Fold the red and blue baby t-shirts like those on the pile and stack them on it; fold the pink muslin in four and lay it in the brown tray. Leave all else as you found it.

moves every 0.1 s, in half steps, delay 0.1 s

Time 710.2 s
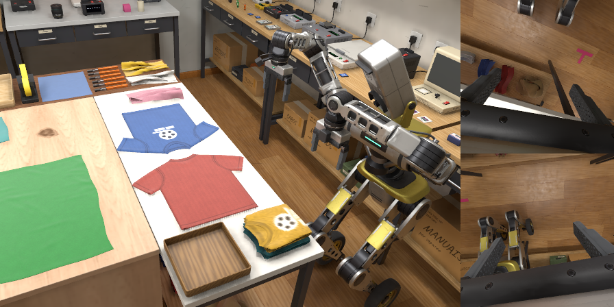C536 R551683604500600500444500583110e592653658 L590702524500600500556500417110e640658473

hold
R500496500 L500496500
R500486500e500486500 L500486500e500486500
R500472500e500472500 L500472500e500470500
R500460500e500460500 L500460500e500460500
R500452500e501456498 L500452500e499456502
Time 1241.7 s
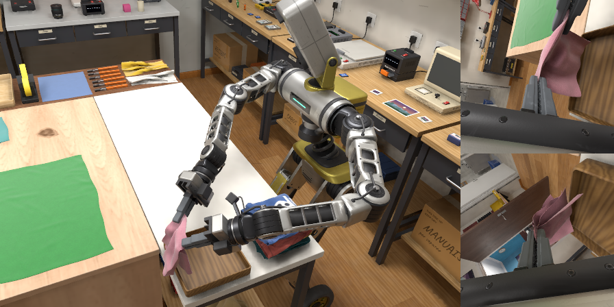C536 R474698439460543419546586523003e509665554 L481695418411546507546586523002e597672440

R501526503 L504526493
R501524503 L504524493
R500520504502502501500 L505520496
R503518507503502499500 L508516498500496500500
R511514509503500495500 L516512501502496497500
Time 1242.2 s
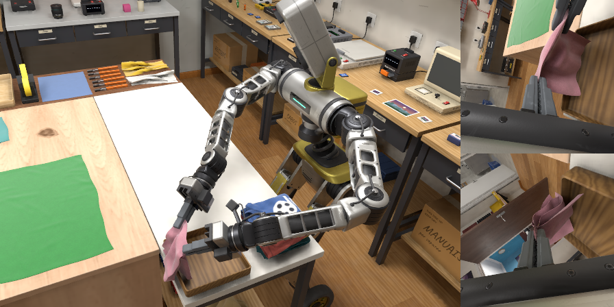C536 R474705440460543420546586523003e509668554 L481702419412546507546586523002e598675440

R517512511504500493500 L523510505503498492500
R519508512505500492500 L526508507504498491500
R520508513506500490500 L530508509505498489500
R520510513505500489500 L530508509505498489500
R519512512505500489500 L528510508506500487500
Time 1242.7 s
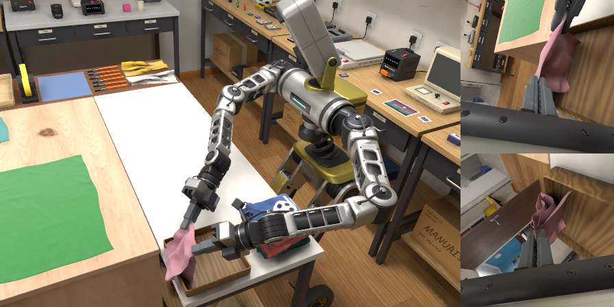C536 R479708442464550421553580526003e507667556 L488704421416553508553580527002e603673440

R517512511508500488500 L525512509507500485500
R517512511508500488500 L522512510506500487500
R515512510505500489500 L522514510506500487500
R513512509505500489500 L521516509506500487500
R515512507506500487500 L519516507506500487500
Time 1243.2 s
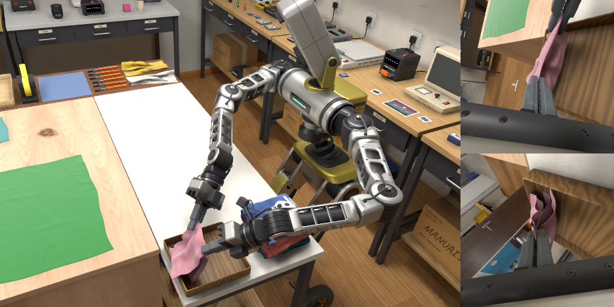C536 R484711445469558424562573530003e505666557 L494708424423562512562572531002e605671439

R515512507506500490500 L517516506505498489500
R510514506506500490500 L515514507505500489500
R508512505504500491500 L513512506505500492500
R505508503502500494500 L507508504503500495500
L503504502
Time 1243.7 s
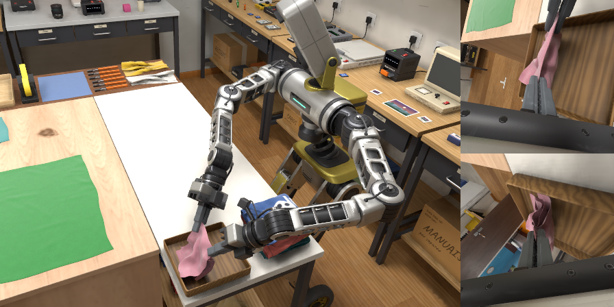C536 R486714446474563427567566533003e505667557 L497711426428568514568565534002e606671439

hold
hold
R505504503502500497500 L505506503502500497500
R511508505505500492500 L512514508505500492500
R516512508506500490500 L518518509505500489500
R518516509506500490500 L520520510505500489500
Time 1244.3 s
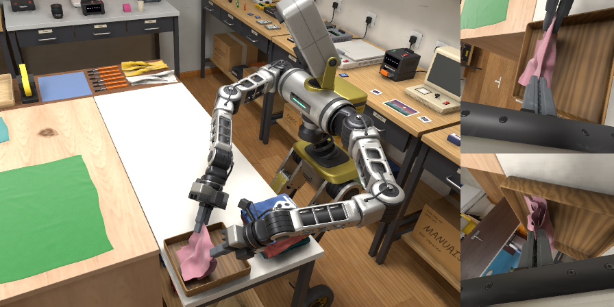C536 R488715447477566428570562535003e505668557 L499713427431570516571561536002e606671439

R518518509508500488500 L519520512506500487500
R519518507509500487500 L519524512507502485500
R518518509510500485500 L521524511508502484500
R518520509508500484500 L521524511508500484500
R518518509507500485500 L520522510507500485500
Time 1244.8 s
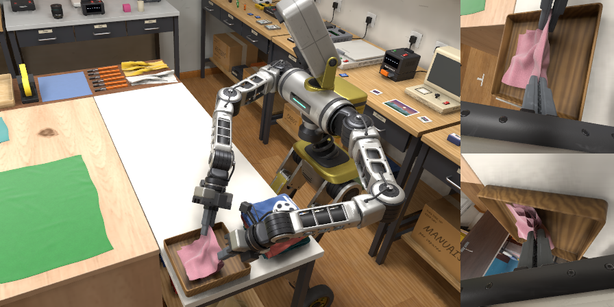C536 R493720449485573434577550539003e505670557 L505719430441578521578549539002e606671439

R516518508509500487500 L518520509507500485500
R515516507506500487500 L516520508509500487500
R513514506505500489500 L515516507506500490500
R507508504 L508510505502500494500
hold
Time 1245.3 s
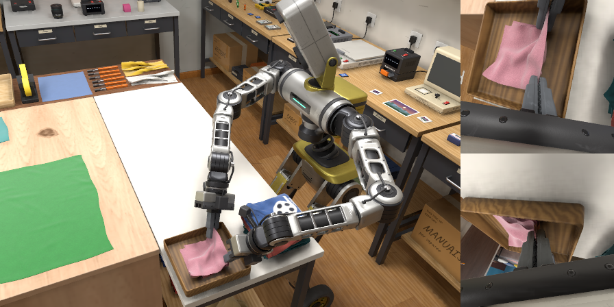C536 R497724451494578438582539541003e506673557 L509724432450583526583538541002e605672439

R500500500501500498500
hold
R500500500500500500500
hold
hold
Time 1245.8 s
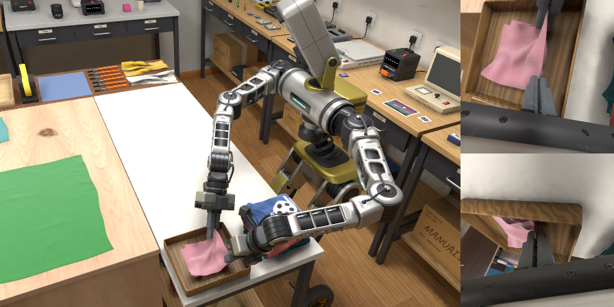C536 R497724451494578438582539541003e506673556 L509724432450583525583537541002e605672439

hold
R502500501501500498510 L501500498502500497510
R503502502 L501502498504500493511
R503504502502500497500 L500502500504500493500
R503504502503500495500 L502502501504500493500e488492500
R504500500503500492500 L502500501505500492500
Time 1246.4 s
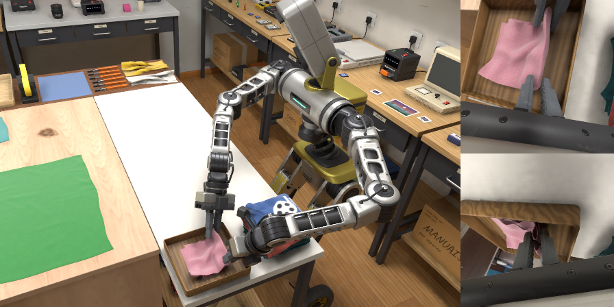C536 R497725451496579439583536542013e507673556 L509725432454584528585532542013e603671439

R504500500503500492500 L502500501505500492500
R503500502505502492500 L503500502504500491500
R507498504506502490500 L505500503505500489500
R509496508506500487500 L506498502505500489500
R509494508507500485500 L506494502505500489500
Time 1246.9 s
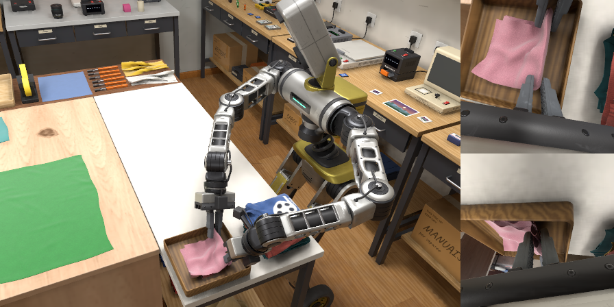C536 R499724452503582443587526543013e508673555 L511724432462587532587522544013e599670440

R511490509507500485500 L507492504505500489500
R512488508506500487500 L508492505506500490500
R508486510504500491500 L509490504504500493500
R507484512 L509486501502500497500
R506480513501500498500 L508482498501500498500
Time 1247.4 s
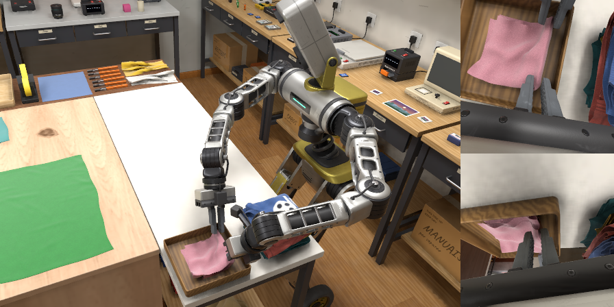C536 R501722455512584446589515543013e509672555 L513722433468588535588514544013e597669440

R504478512 L508478498501500498500
R501474513501500498500 L508476495501500498500
R499472513501498498503 L508476495501502498503
R498472511499498502500 L503474495
R496470507498500506500 L500474496
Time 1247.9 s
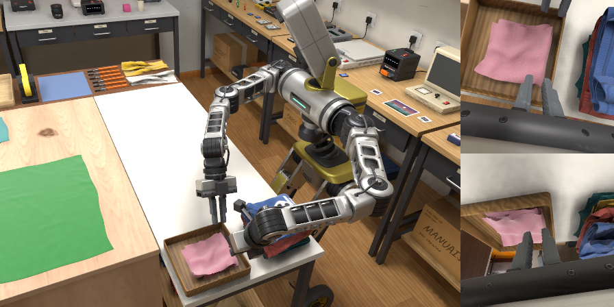C536 R502715458513584447589515544016e504669559 L515716432470588537589512544016e598667440

R495470508497500508500 L498474496
R493468507496500507500 L498472496
R491468506497500505500 L496468495499500502500
R494466506497500505503 L494468494499500502503
R491466506496500507500 L493468493
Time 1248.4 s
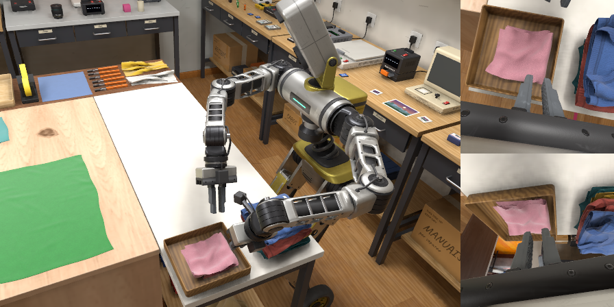C536 R500706460507583445588521543016e500664562 L514708431469588536589513544016e597665440

R490464505497500508500 L492468495
R490462505498500506500 L490466494
R491466503497500505500 L490468494499500502500
R492480502 L493480496
R497494501
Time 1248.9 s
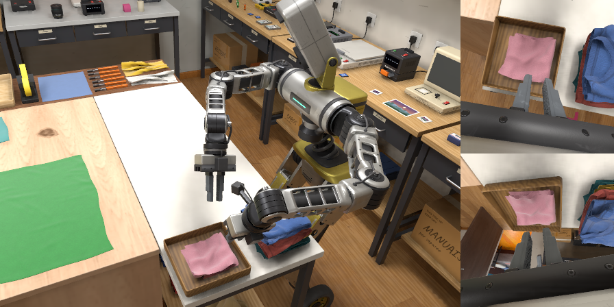C536 R498697461503581442586528543019e498658565 L511700429469588536589514544019e593662440

hold
hold
R497488515502500501508 L507486497498500499508
R494476532503500502519 L514472493497498501519
R491466544506502502500 L521458490496498500500
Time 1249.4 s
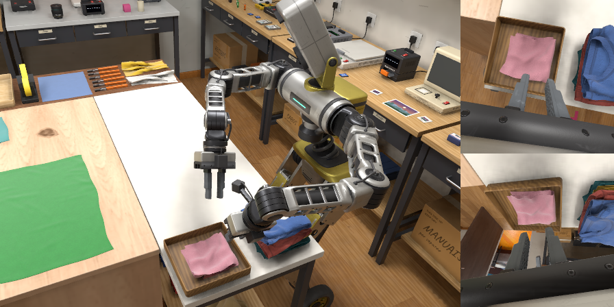C536 R497694465502582443586528543038e496656568 L513696428468588535589514544038e594661440

R491464551506502502514 L526454488496498500514
R490460560506502502500 L529450488494500501500
R491460570509502501513 L532448487494500501513
R492462576509502501500 L535450489493500500500
R491464580509502501511e480466561 L538454489494498498511e528480501
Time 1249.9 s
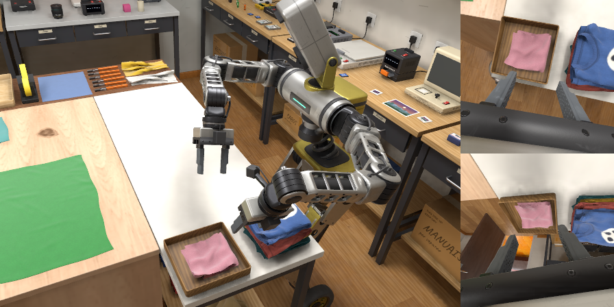C536 R495685480500585448586527543065e491649578 L520684425468590530588517544065e598657440

R493466586509502501500e482466565 L543456489496498500500
R494468587512502500512 L543458492496500500512
R496470588512500500500 L543462492496500500500
R499472587511500502509 L542464494496500500509
R500476585509502501500 L544468495
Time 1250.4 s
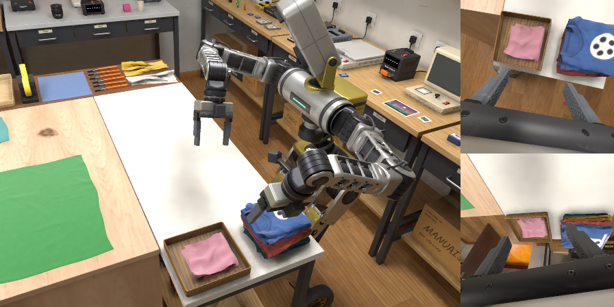C536 R493676503498589455587524544097e487642596 L531673423468591526588519544097e606653440

R502478582510502499508 L543472496497500501508
R501482577509502501500 L537478498496500500500
R503486569509502501505 L534484498496498500505
R504492557507502500500 L529488500
R504494545506500499500 L524492499
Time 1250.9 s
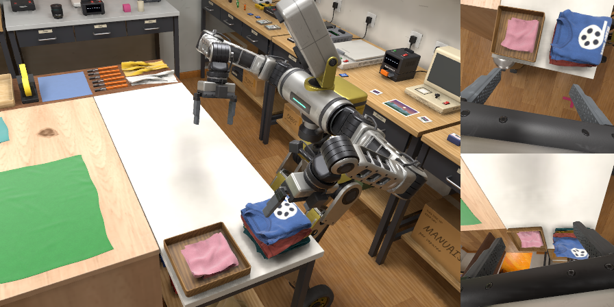C536 R494670525496593462588522543110e486639614 L543666422467592522587521544110e614653441

R502498527 L512496500
hold
L500500500
hold
hold
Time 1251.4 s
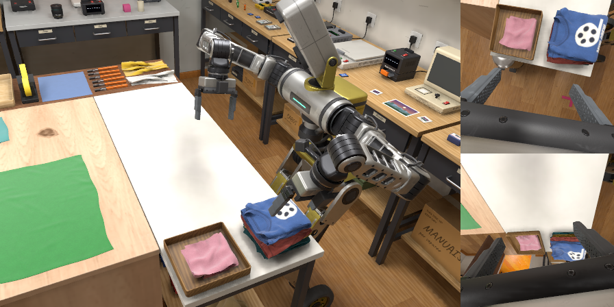C536 R494670528496593464587521544110e486639617 L544666422467592522587520544110e615653441

hold
hold
hold
hold
hold
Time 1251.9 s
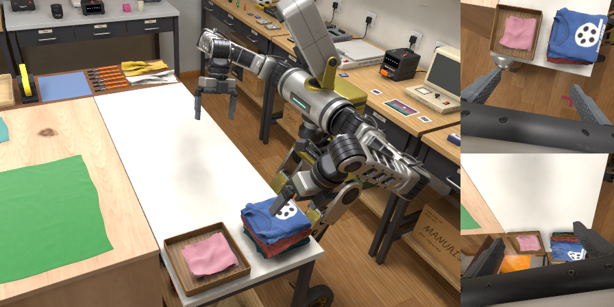C536 R494670528496593464587521544110e486639617 L544666422467592522587520544110e615653441

hold
hold
hold
hold
hold
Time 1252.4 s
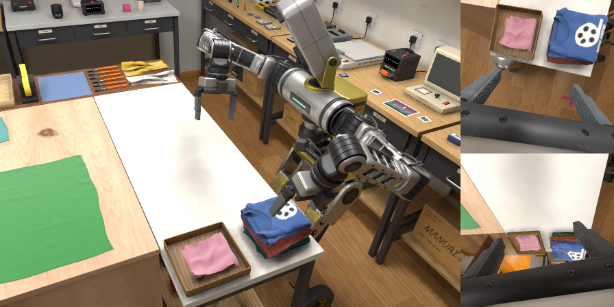C536 R494670528496593464587521544110e486639617 L544666422467592522587520544110e615653441

done
